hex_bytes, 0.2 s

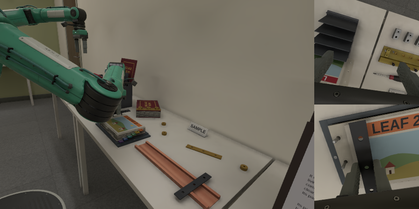R -187 308 798, 0 100 -1, 62 0 -78, 23. L -483 32 1113, 0 100 0, -71 0 71, 110. Base. Camera 395, 2 31 95, 100 -6 0

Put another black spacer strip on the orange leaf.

7F57757FA800800800FF37FF806801800800800000800800800
